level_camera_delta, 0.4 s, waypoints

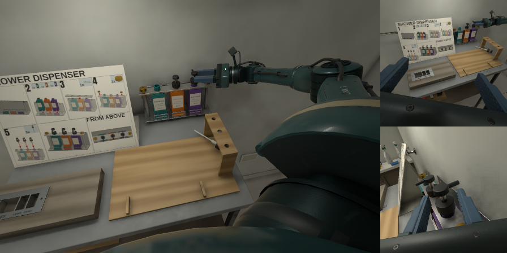R 31 347 646, -98 14 16, 16 0 99, 44. L -402 130 -117, 16 32 93, 96 18 -22, 110. Base. Head -40 44. Camera 535, 0 69 72, 100 0 0

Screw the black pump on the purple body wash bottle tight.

R507479491483529483488 L500500500 B500500500
